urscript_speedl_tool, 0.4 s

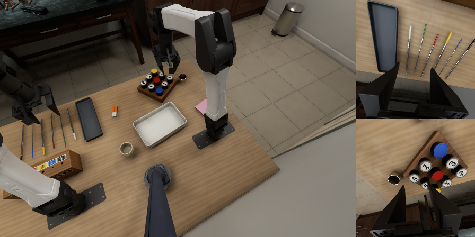R -44 520 547, -6 99 13, -94 -1 -34, 55. L -519 517 291, -1 100 5, -88 1 -47, 75. Camera 627, 0 87 49, 100 0 0

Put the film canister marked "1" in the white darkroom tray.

speedl(in_tool([0.088, 0.076, 0.015, 0.05, -0.40, 0.12]), a=5) # right
rq_move(99) # right
speedl(in_tool([0.000, 0.000, 0.000, 0.00, 0.00, 0.00]), a=5) # left
rq_move(0) # left
